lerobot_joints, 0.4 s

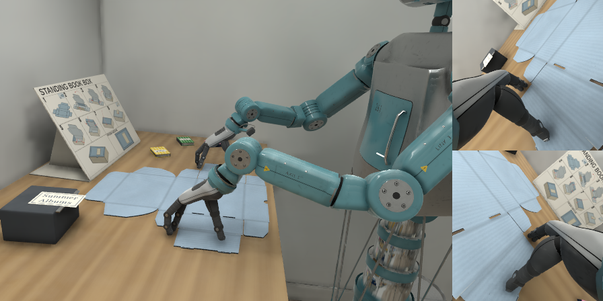R joints 37 27 -34 86 23 -71 24, 561 -235 18, -6 -6 -100, 99 8 -6, 96, tips 15 -12 123, 21 106 124, 4 106 125. L joints 40 13 -24 73 20 -69 3, 599 195 18, -5 7 -100, -96 26 6, 96, tips 15 12 123, 21 -106 124, 4 -106 125. Torso joints 364. Base. Camera 574 856 439, -4 -95 -32, -100 1 8
{"right_j1.pos": 36.7, "right_j2.pos": 26.9, "right_j3.pos": -33.6, "right_j4.pos": 86.4, "right_j5.pos": 22.7, "right_j6.pos": -70.7, "right_j7.pos": 23.7, "right_grip.pos": 100, "right_thumb_x.pos": 15.0, "right_thumb_y.pos": -12.0, "right_thumb_z.pos": 123.1, "right_index_x.pos": 21.2, "right_index_y.pos": 105.7, "right_index_z.pos": 124.2, "right_middle_x.pos": 3.9, "right_middle_y.pos": 106.3, "right_middle_z.pos": 125.1, "left_j1.pos": 40.4, "left_j2.pos": 13.5, "left_j3.pos": -23.9, "left_j4.pos": 73.0, "left_j5.pos": 20.0, "left_j6.pos": -68.5, "left_j7.pos": 2.8, "left_grip.pos": 100, "left_thumb_x.pos": 15.2, "left_thumb_y.pos": 12.0, "left_thumb_z.pos": 123.1, "left_index_x.pos": 21.2, "left_index_y.pos": -105.7, "left_index_z.pos": 124.2, "left_middle_x.pos": 3.9, "left_middle_y.pos": -106.2, "left_middle_z.pos": 125.2, "t1.pos": 364.5, "forward.pos": 0.0, "left.pos": 0.0, "turn_left.pos": 0.0}

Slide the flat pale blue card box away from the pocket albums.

{"right_j1.pos": 36.5, "right_j2.pos": 26.8, "right_j3.pos": -33.8, "right_j4.pos": 86.9, "right_j5.pos": 22.6, "right_j6.pos": -71.2, "right_j7.pos": 24.0, "right_grip.pos": 100, "right_thumb_x.pos": 15.0, "right_thumb_y.pos": -12.0, "right_thumb_z.pos": 123.1, "right_index_x.pos": 21.2, "right_index_y.pos": 105.6, "right_index_z.pos": 124.3, "right_middle_x.pos": 4.0, "right_middle_y.pos": 106.3, "right_middle_z.pos": 125.3, "left_j1.pos": 39.9, "left_j2.pos": 13.5, "left_j3.pos": -23.9, "left_j4.pos": 73.9, "left_j5.pos": 19.9, "left_j6.pos": -69.1, "left_j7.pos": 3.1, "left_grip.pos": 100, "left_thumb_x.pos": 15.2, "left_thumb_y.pos": 12.0, "left_thumb_z.pos": 123.1, "left_index_x.pos": 21.2, "left_index_y.pos": -105.7, "left_index_z.pos": 124.2, "left_middle_x.pos": 4.1, "left_middle_y.pos": -106.2, "left_middle_z.pos": 125.3, "t1.pos": 364.5, "forward.pos": 0.1, "left.pos": 0.0, "turn_left.pos": 0.0}
